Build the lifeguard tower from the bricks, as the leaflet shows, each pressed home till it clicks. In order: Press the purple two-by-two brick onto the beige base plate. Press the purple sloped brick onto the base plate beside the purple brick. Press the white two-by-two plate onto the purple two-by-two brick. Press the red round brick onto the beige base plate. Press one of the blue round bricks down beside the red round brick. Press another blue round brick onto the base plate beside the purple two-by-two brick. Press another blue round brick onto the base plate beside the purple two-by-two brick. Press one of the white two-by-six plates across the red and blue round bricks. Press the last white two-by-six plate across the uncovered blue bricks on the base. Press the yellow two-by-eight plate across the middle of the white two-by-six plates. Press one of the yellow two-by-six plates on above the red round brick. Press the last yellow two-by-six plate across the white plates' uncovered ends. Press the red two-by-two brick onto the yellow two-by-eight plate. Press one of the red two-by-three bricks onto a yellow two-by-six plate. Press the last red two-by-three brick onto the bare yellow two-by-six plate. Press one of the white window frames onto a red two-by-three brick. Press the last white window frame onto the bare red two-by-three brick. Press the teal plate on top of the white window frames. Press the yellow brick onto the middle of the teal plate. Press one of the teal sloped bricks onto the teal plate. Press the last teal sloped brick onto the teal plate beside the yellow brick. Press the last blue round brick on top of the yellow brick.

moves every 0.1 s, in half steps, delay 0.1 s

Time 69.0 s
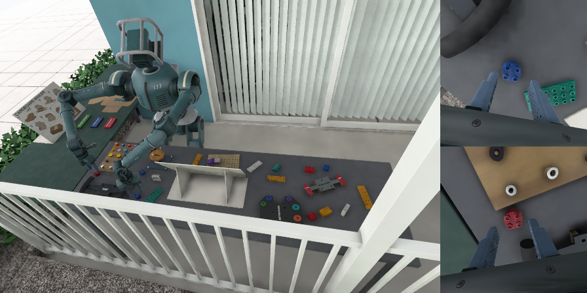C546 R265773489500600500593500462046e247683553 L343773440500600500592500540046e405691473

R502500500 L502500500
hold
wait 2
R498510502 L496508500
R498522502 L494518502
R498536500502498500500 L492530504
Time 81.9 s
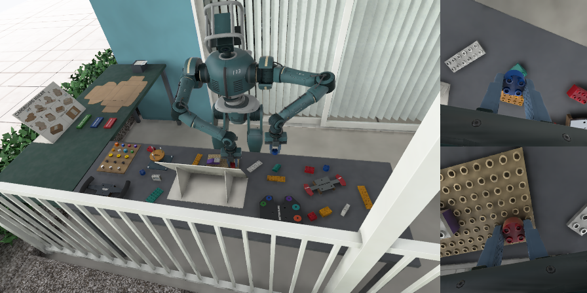C546 R478781479500600500599500488030e416695509 L536758478500600500599500488030e600678509

R498534502
hold
hold
R500518502 L500500496500500500500
R500504500e500494500
R500500500
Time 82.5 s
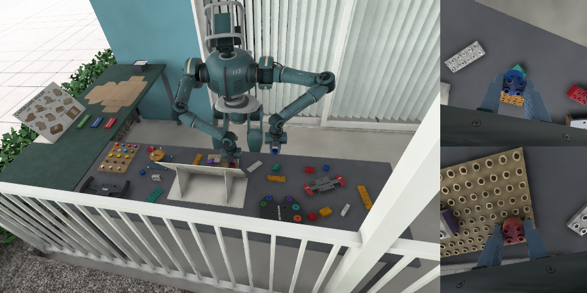C546 R478781479500600500599500488030e416696509 L537758478500600500599500488030e600678509

R500500500500500500510
R500500502500500500509
R500500500
hold
hold
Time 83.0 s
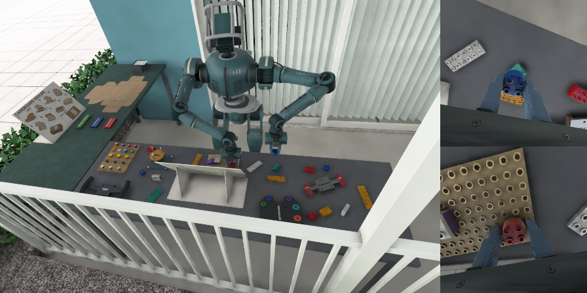C546 R478781479500600500599500488039e416695509 L537758477500600500599500488030e600678510

hold
R500498500
R500488500
R500476500
R500466500500502500500
R498458500500504500500 L498502502
R488444500500508500500 L488504504
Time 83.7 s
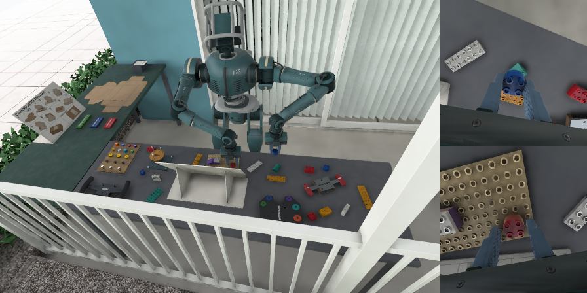C546 R478777479500600500599500488039e415692509 L537758477500600500599500488030e600678510

R474432501500514500507 L472508509
R448428502500518500500 L445514516
R424434501500520500500 L421520525
R408450502502520500500 L403524530
R400464502502520500500 L395526530e413508432
